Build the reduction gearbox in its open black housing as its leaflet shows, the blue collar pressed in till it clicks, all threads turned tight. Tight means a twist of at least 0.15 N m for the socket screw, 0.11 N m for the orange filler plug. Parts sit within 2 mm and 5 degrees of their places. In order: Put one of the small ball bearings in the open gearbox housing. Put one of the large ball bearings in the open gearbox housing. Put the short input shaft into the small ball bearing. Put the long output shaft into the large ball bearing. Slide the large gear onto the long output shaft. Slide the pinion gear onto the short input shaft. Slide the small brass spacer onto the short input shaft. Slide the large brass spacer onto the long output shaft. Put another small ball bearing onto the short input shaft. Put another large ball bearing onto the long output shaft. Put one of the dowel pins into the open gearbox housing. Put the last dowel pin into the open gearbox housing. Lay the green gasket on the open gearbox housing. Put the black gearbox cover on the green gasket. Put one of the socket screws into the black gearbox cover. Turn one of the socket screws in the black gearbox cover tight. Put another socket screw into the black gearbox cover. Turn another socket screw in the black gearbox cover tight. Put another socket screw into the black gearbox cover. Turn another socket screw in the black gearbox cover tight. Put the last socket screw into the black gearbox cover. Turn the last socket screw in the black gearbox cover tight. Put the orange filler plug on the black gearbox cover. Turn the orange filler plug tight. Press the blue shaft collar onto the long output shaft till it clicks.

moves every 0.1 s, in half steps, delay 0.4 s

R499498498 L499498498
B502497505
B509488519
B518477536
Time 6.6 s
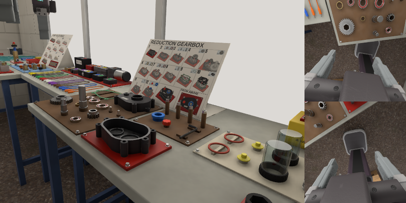C517 R427498375500600500544500410094e405386337 L408508450500600500543500410094e378393425

B525468550
B529462558
B531460562
B529463559
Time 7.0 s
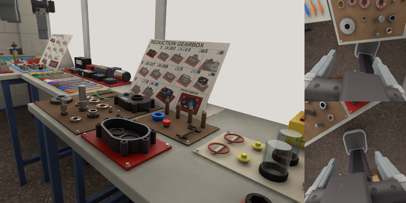C517 R429498377500600500549499413094e411386337 L407508451500600499548499413094e380393423

B525468551
B518477537
B509489519
hold
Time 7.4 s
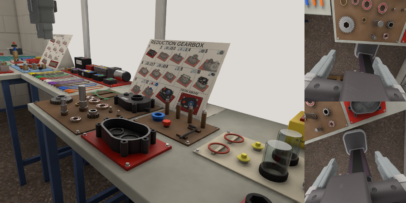C517 R446498379499600500564500423094e433386338 L410508448499600500563500423094e386393417

hold
hold
hold
hold
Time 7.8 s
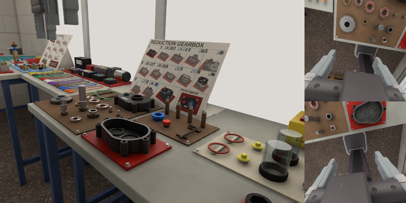C517 R451498383499600500569500428094e441386339 L410508448500600499569500428094e389393415

hold
hold
hold
R498498497 L498500497500500500460
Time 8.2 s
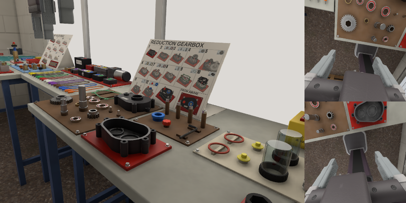C517 R450498383500600500569500428094e441386339 L409508448500600499569500427094e389393415

R508500487502496499500 L508504487500500500460
R524500475503494500500 L523512477500500500460
R543500460504490499500 L537520462
R557502445506484498500 L549528448
